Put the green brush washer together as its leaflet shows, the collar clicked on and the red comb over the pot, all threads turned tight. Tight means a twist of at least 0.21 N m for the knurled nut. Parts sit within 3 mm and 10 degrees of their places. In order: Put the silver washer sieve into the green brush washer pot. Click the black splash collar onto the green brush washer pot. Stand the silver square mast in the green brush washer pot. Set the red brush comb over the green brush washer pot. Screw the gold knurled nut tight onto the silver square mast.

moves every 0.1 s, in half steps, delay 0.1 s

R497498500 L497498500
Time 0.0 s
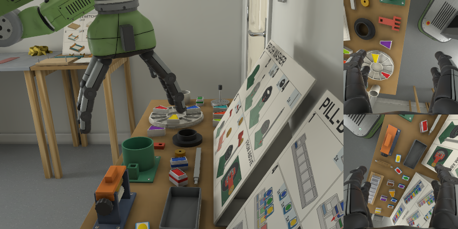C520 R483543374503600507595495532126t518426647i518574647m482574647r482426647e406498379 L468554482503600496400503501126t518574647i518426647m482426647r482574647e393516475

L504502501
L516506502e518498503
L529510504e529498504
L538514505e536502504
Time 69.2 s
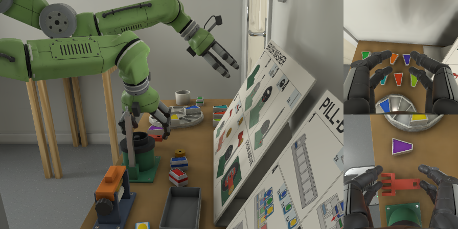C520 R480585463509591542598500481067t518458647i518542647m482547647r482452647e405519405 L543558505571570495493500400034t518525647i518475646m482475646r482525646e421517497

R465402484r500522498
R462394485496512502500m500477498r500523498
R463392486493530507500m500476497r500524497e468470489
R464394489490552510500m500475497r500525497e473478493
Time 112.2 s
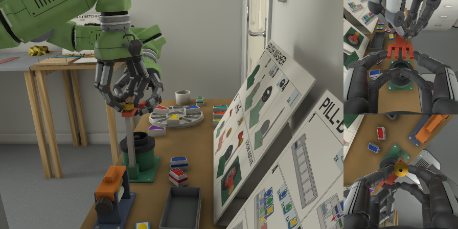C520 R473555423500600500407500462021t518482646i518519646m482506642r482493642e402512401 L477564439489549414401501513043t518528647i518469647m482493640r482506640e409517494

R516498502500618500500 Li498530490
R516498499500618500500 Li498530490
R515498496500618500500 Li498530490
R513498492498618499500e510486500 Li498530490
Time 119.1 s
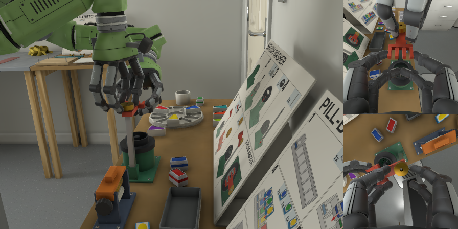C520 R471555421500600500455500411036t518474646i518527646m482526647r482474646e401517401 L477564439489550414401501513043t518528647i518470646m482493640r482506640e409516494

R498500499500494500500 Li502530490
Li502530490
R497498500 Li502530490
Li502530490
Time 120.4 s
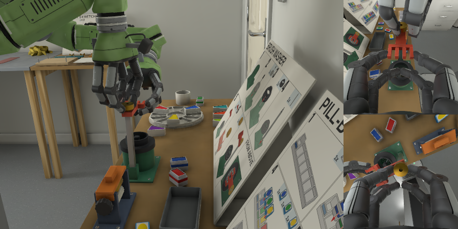C520 R471555422500600500443500418022t518481646i518520646m482506642r482493642e401516401 L477564439489550414401501513043t518528647i518470646m482493640r482506640e409516494

R509498509501590498500t500511497 Li502530490
R511498508501608498500 Li502530490
R515500506500616500500i500483494 Li502530490
R516500502500618500500 Li502530490
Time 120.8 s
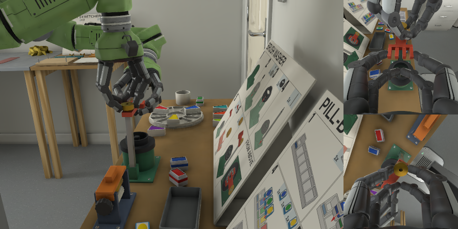C520 R474555424500600500404500473021t518482646i518519646m482506642r482493642e403511402 L477564439489550414401501513043t518528647i518470646m482493640r482506640e409516494

R516498499500618500500 Li502530490
R514498495501618498500 Li502530490
R513500492500618497500e507486500 Li502530490
R511500488500616500500e508492499 Li502530490
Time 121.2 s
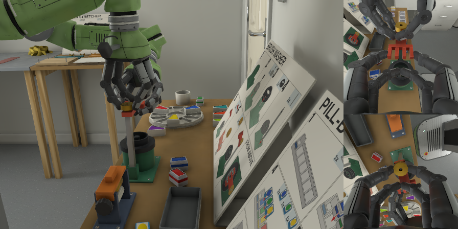C520 R477555423500600500416500555021t518482646i518519646m482506642r482493642e405507402 L477564439489549414401501513043t518528647i518470646m482493640r482506640e409516494

R508500486500618500500e508498499 Li502530490
R505500484500618500500e504502498 Li502530490
R503498482500618500500e501502496 Li502530490
R499498482501618498500e496502495 Li502530490
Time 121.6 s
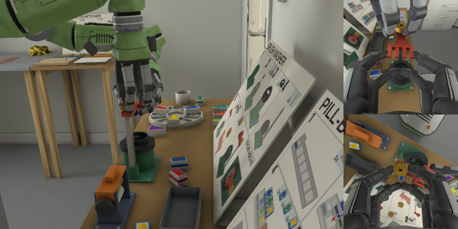C520 R479555420500600500486500599021t518481647i518519646m482506642r482493642e406506401 L477564439489549414401501514043t518529647i518470646m482493640r482506640e409516494

R495500484501618498500e494502495 Li502530490
R491500486500618500500e491502496 Li502530490
R487500488500618500500t501512495i500485494e489502495 Li502530490
R485500489500618500500e486504495 Li502530490
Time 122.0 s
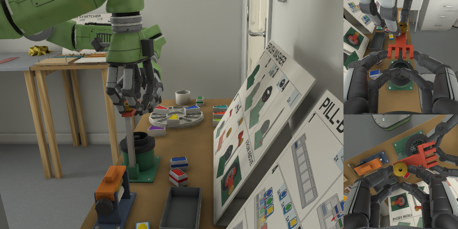C520 R478555416500600500565500576021t518481647i518518646m482506642r482493642e404507400 L477564439489549414401501514043t518528647i518470646m482493640r482506640e409516494

R483500493500618500500e486506495 Li502530490
R481500496500618500500e485506497 Li502530490
R480500500500618500500e482504497 Li502530490
R480500503501618498500e484502498 Li502530490
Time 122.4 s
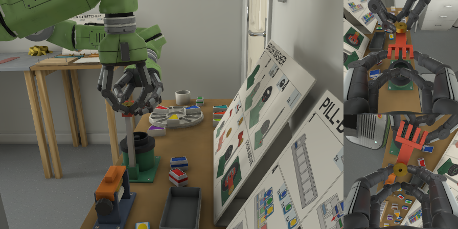C520 R475555415500600500600500501021t518481646i518518646m482506642r482493642e401508399 L477564439489549414401501513043t518528647i518470646m482493640r482506640e409516494

R481498509501618498500e487504498 Li502530490
R483498510500618500500e490504500 Li502530490
R485500514500618500500e494502501 Li502530490
R488500516500616500500e496500502 Li502530490
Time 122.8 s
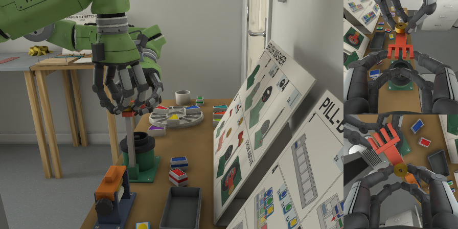C520 R472555416500600500566500425021t518482646i518519646m482506642r482493642e398508399 L477564439489549414401501513043t518528647i518470646m482493640r482506640e409517494

R491498516500604500500e496496502 Li502530490
R495498514500590500500e499496502 Li502530490
R497500510501572498500e502500501 Li502530490
R499500509501552498500e502500501 Li502530490
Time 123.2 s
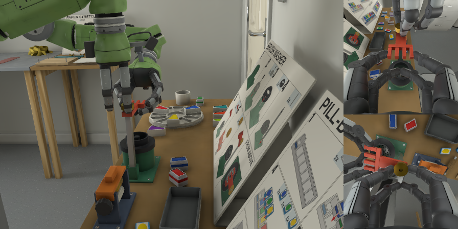C520 R471555419500600499501499400021t518482646i518519646m482506642r482493642e398508399 L477564439489549414401501513043t518528647i518470646m482493640r482506640e409516494

R498498506500532500500e502498501 Li502530490
R498498503500520500500 Li502530490
Li502530490
Li502530490
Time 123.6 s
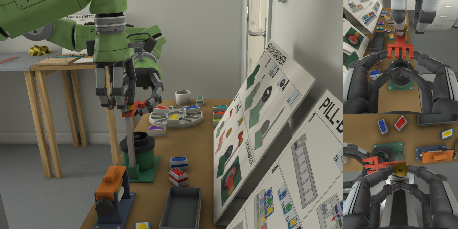C520 R471555420500600499478500402021t519482646i518519646m482506642r482493642e398508400 L477564439489549414401501513043t518528647i518470646m482493640r482506640e409516494

Li502530490
Li502530490
Rt500508497i500488496m500497499 Li502530490
R498498499500498500500t500503499i500496499m500499500r500501500 Li502530490
R498498499500494500500t500499500i500501500m500501500r500499500 Li502530490
R498500499500490500500t500499500i500501500m500501500r500499500 Li502530490
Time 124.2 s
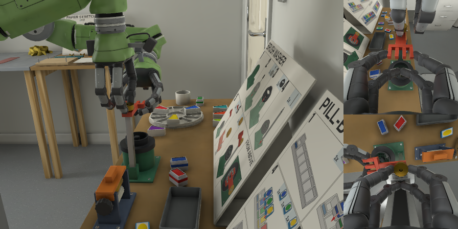C520 R471555420500600499480499402022t519482646i518520646m482506643r482493643e398508400 L477564439489549414401501513043t518528647i518470646m482493640r482506640e409516494

R497500498500484500500t500498500i500501500m500502500r500498500 Li502530490
R498500496500472500500t500498500i500502500m500503500r500497500 Li502530490
R497500493500456500500t500494500i500505500m500509501r500491501 Li502530490
R501498488500430500500t500493501i500507500m500514503r500487503 Li502530490
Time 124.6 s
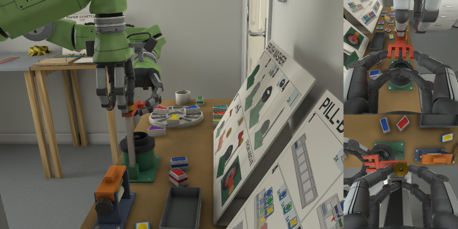C520 R471555420500600499496499400027t519479646i518523647m482509643r482490643e398508399 L477564439489550414401501513043t518528647i518470646m482493640r482506640e409516494

R502498484500406500500t500493501i500504500m500513503r500488503 Li502530490
R505498484500392500500t500496500i500501500m500510502r500491502e510524500 Li502530490e500498500
R506500485500390500500t500501500i500498500r500495501 Li502530490
R511500488500390500500r500497501 Li502530490
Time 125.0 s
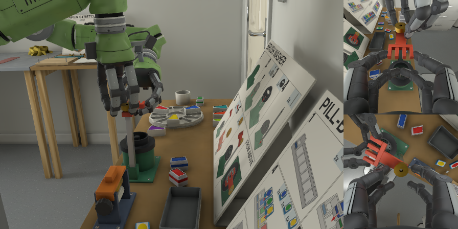C520 R471555417500600500560500420040t519472647i518528647m482523646r482477646e399513399 L477564439489550414401501513043t518528647i518470646m482493640r482506640e409516494

R511498491500392500500 Li502530490
R514500495500392500500m500501501e516498502 Li502530490e497506500
R515500496500390500500e516496502 Li502530490e500504500
R514498501498390499500e516496502 Li502530490
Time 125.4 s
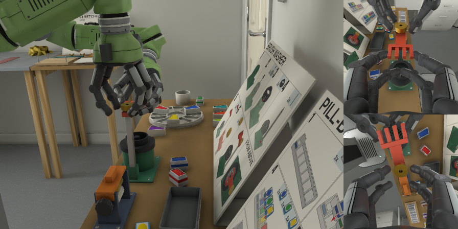C520 R474556415500600500599500486036t519474647i518526647m482526647r482475647e402514400 L477564439489550414401501513043t518528647i518470646m482493640r482506640e409517494

R513498502498390499500e515498503 Li502530490
R513498507500390500500e516500505 Li502530490e500498500
R511500508500390500500e518504506 Li502530490e500496500
R509500511500390500500e515502506 Li502530490
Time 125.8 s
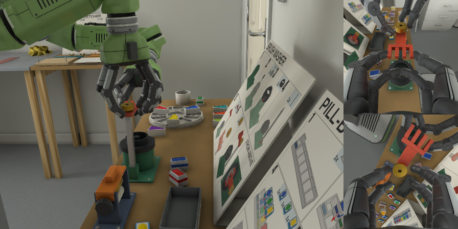C520 R478555416500600500579500561035t519474647i518526647m482526647r482475647e406514400 L477564439489550414401501513043t518528647i518470646m482493640r482506640e409516494

R507498515500392500500 Li502530490
R503498517500390500500e510502507 Li502529490
R497500518500390500500e504500505 Li502527490
R495500516500390500500e502500504 Li502527490
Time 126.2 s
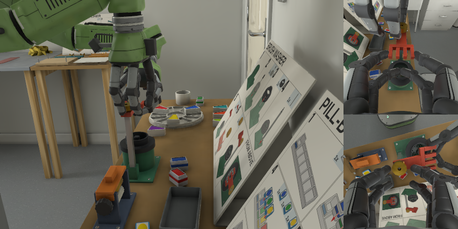C520 R480555419500600500512500599036t519474647i518526647m482526647r482475647e407514402 L477564439489550414401501514043t518530647i518471646m482493640r482506640e409516494

R494500515500390500500e499500504 Li502527490
R492500514500390500500e498500503 Li502527490
R488500513500390500500e493502503 Li502527490
R485500511500392500500m500501500e492502501 Li502528490e496510499
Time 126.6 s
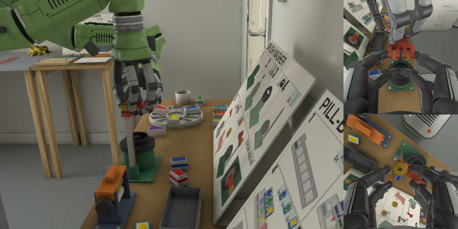C520 R479555422500600500438500578035t519474647i518526647m482525647r482475647e407514402 L477564439489550414401501513043t518530647i518471646m482493640r482506640e409516494

R484498508500394500500e487498498 Li502528490
R484500505500400500500e488498499 Li502528490e498506499
R486500502500410500500e487500498 Li502528490
R487500501500432500500 Li502528490
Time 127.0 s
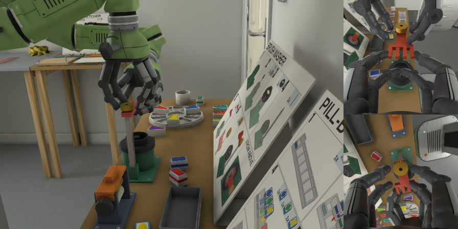C520 R476555424500600500401500515035t519474647i518526647m482526647r482475647e405514402 L477564439489550414401501513043t518530647i518471646m482493640r482506640e409517494

R491498499500452500500 Li502528490
R493500500500472500500 Li502527490
R494500501500484500500r500506499e497496500 Li502527491
Rr500509498 Li502527491
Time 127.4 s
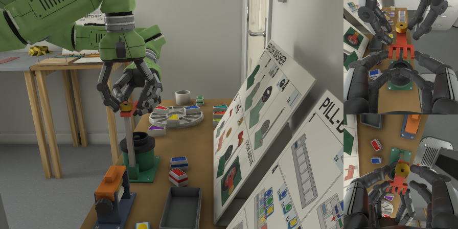C520 R475555424500600500401500485035t519474647i518526647m482526647r482467648e404514402 L477564439488550414401501514043t518530647i518472646m482493640r482506640e409517494

Rr500511498 Li502527491
Rr500512497 Li502527491
Rr500514497 Li502527491
R496498499500498500500t500503500i500497500m500497500r500506498 Li502527491
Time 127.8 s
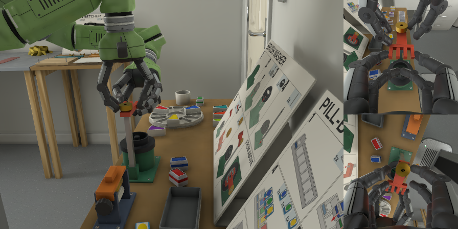C520 R475555424500600499402500483036t519474647i518526647m482526647r482467648e404514402 L477564439488550414401501514043t518530647i518472646m482493640r482506640e409516494

R493498500500490500500t500509500i500495500m500491500r500503499 Li502526491
R490498500500480500500t500507500i500499500m500494500 Li502526491
R489498502502474501500t500506497i500488496m500489496r500518496 Li502526491
R490500500502474501500t500514492i500473488m500477488r500537488 Li502526491
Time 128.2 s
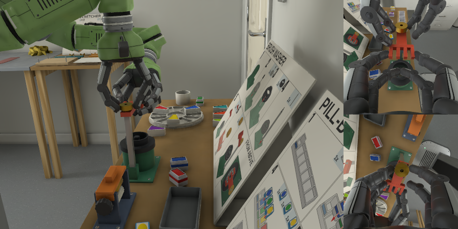C520 R474555423500600499404500471024t519482646i518522646m482518646r482462648e403514402 L477564439488550414401501514043t518532648i518473646m482493640r482506640e409516494

Rt500525486i500460477m500464478r500553476e496496499 Lt500476493i502524492e503502500
R493500503500492500500t500525486i500458475m500471481r500556473 Li502521494
Rt500522487i500457474m500487492 Li502519494
Rt500521488m500501504 Li502518495
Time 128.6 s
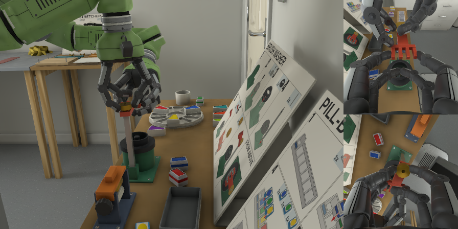C520 R474555424501600500406501466019t519487643i518523646m482484626r482464648e402514401 L477564439488549414401501514043t518535648i518477644m482493640r482506640e408517494

R492500501500498503500t500520489i500457475m500506508 Lt500472492i502518495
R493498500500506503500m500503504 Li502518495
R494498501499516502500m500499499 Li502518495
R499500502499536502500 Li502518495
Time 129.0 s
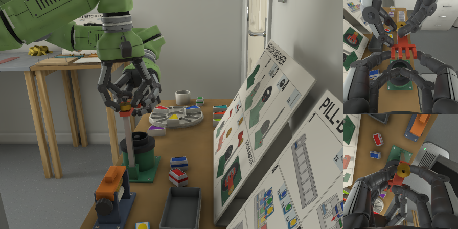C520 R474555424501600500404501473019t519488643i518523646m482488632r482466648e402514401 L477564439488549414401501514043t519535648i518476645m482493640r482506640e408517494

R502500501499556502500r500551474 Li503519494
R509498501500578500500i500458475m500498501r500532482 Li503525492
R513498499500594500500 Li503528490
R512498497502602501500 Li503528490
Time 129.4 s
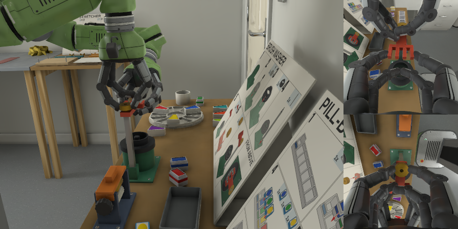C520 R476555424500600499403501524019t519484644i518519645m482492630r482487643e404510402 L477564439488549414401501514043t518529647i518470647m482493640r482506640e409516494

R512498494502604501500 Li503528490
R510498493500604500500t499524487i500461476 Lt500479494i503528490
R510498490501604498500 Li503528490
R505498489501604498500e504496498 Li503528490
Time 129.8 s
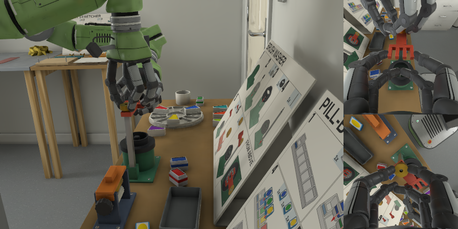C520 R478555422500600500443500582019t518484644i518519645m482492631r482487643e405506401 L477564439489549414401501514043t518529647i518470647m482493640r482506640e409516494

R504498488501604498500e504502498 Li503528490
R502498487500604500500e502504497 Li502528490
R501500486500606500500e501500496 Li502528491
R498498486501606498500e498500496 Li502528490
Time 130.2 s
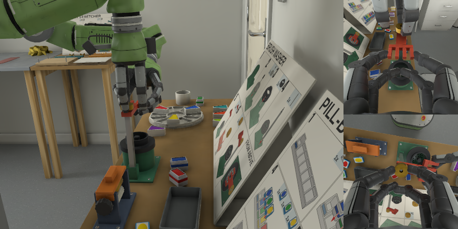C520 R479555419500600499513501599019t518484644i518519645m482492631r482487643e405507401 L477564439489549414401501513043t518529647i518470647m482493640r482506640e409517494

R494498488501604498500e494502495 Li502529490
R491500489501598498500e494502495 Li502529490
R490500490501592498500e492502497 Li502529490
R490498493500582500500e492502497 L500500497501502498500i502529490
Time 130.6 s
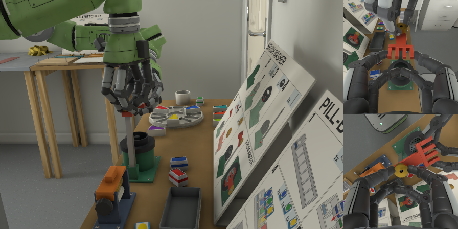C520 R477555416500600499573500568019t518484644i518519645m482492631r482487643e403507400 L477564439489549414401501513043t518529647i518470647m482493640r482506640e409517494

R492498494500570500500e494502498 Li502529490
R494500495501558498500e494504498 L500500497500502500500i502529490
R492500497501548498500e494504498 L498500499500502500500i502529490
R494498498500536500500e496500499 L498500499500502500500i502529490
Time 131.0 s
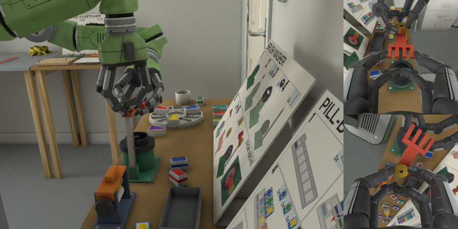C520 R476556415500600500595500532019t518484644i518519645m482492631r482487643e402508399 L478564439487550414401501515043t518529647i518470647m482493640r482506640e410517494

R496498499500526500500 L500500500500502500500i502529490
Li502529490
R498500499501506498500 L498500499i502529490
Li502529490
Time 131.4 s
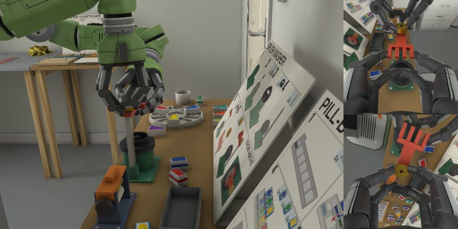C520 R475555415500600500598500521019t517484644i518519645m482492631r482487643e401507399 L478564439487549414401501516043t518529647i518470647m482493640r482506640e411517494

Li502529490
Li502529490
Li502529490
R500498500500502500500 Li502529490
R498498499500510500500 Li502529490
R496500499500520500500e500506500 Li502529490e500498500
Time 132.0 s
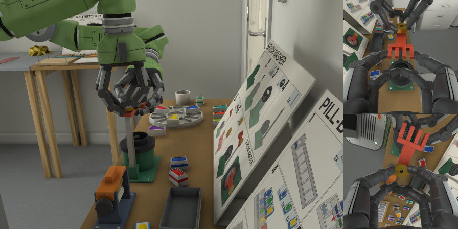C520 R475555415500600500598500520019t517484644i518519645m482492631r482487643e401507399 L478564439487549414401501516043t518529647i518470647m482493640r482506640e411517494

R496500499500528500500t501525487i499461476 Li502529490
R496498499500530500500i499461477 Li502529490
R496498499500528500500i499461476e496502499 Li502529490e500498500
R496500499498524499500i499461476 Li502529490
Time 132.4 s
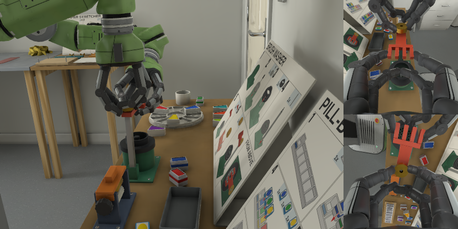C520 R474555415500600500600500502019t518483644i518519645m482492631r482487643e401507399 L478564439487549414401501516043t518529647i518470647m482493640r482506640e411517494

R496500499498516499500i498461476 Li502529490
Ri498461476 Li502529490
Ri498461476 Li502529490
Ri498461476 Li502529490
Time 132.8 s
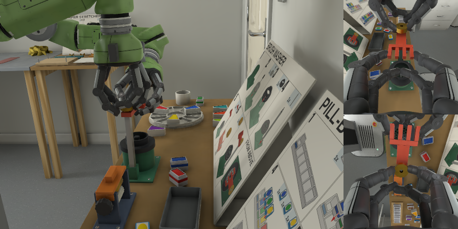C520 R474555415500600499600500493019t518484644i518519645m482492631r482487643e400508399 L478564439486549414401501516043t518529647i518470647m482493640r482506640e411516494

Ri498461476 Li502529490
Ri498461476 Li502529490
R498500499501504498500i498461476 Li502529490
R498500499501512498500i498461476 Li502529490
R496498499500522500500i498461476 Li502529490
R496498499500528500500i498461476 Li502529490
R496500499500530500500i498461476 Li502529490
